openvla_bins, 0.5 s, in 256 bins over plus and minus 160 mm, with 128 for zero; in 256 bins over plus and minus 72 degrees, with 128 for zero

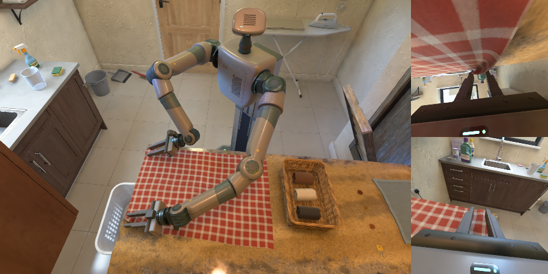R -293 76 1219, -87 30 40, 3 -77 64, 34. L -330 359 988, -90 22 38, -8 77 -63, 35. Camera 1013, -1 -64 -77

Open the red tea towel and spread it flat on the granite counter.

132 98 153 128 128 128 68 126 157 103 127 115 112 68
